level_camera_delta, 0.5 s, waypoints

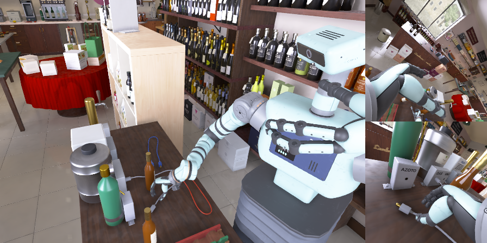R -96 773 675, -24 94 -24, -85 -8 52, 25, tips 13 20 104, 18 58 106, 4 58 105. L 157 124 261, -49 4 87, 78 -42 46, 81, tips 13 10 103, 18 -89 104, 3 -89 105. Base. Camera 822, 1 50 86, 100 -2 0

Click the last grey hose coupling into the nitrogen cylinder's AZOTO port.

R489522484500500499501t500500500i500500500m500500500 L500500500 B500500500
